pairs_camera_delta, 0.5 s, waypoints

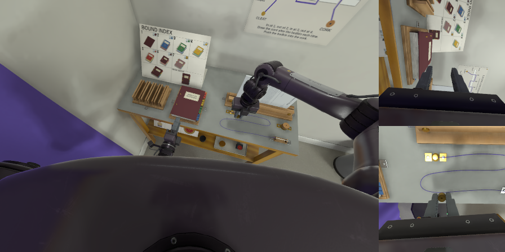R 254 -54 742, 0 42 91, 98 16 -7, 16. L -59 -18 725, 28 -85 45, 2 -46 -89, 40. Base. Camera 763, 0 -42 -91

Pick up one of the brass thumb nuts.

R: position x=-117 y=-10 z=+6 rotation rx=-0.2 ry=-12.6 rz=-27.3 grip=-16 | L: position x=-1 y=+0 z=+0 | base forward=+0 left=+0 turn_left=+0.0
